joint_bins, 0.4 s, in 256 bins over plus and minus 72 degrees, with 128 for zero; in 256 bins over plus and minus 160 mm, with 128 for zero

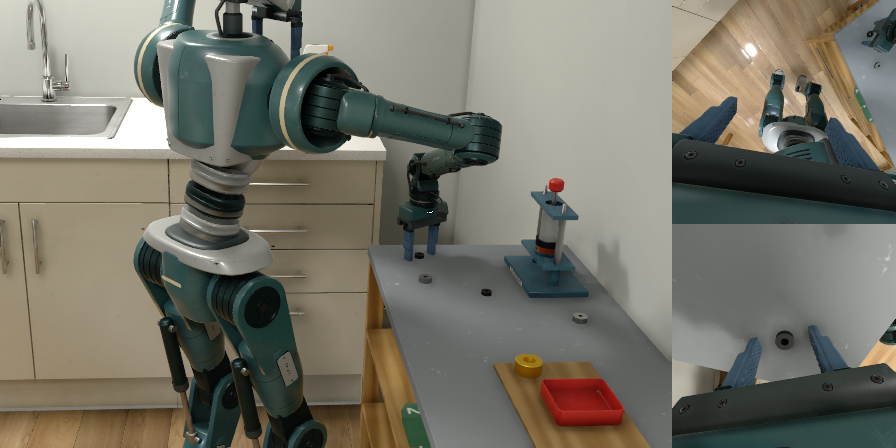R joints 76 36 -109 93 -105 64 -18, 445 -171 832, 1 0 -100, -98 18 -1, 59. L joints 131 41 -82 122 -45 100 -92, 259 126 1270, 0 0 -100, 0 -100 0, 110. Torso joints 471. Base. Camera -1093 -1340 1626, 68 64 -36, 69 -72 4

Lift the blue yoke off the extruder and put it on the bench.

129 128 128 129 128 129 128 157 128 128 128 128 128 128 128 255 128 128 128 128
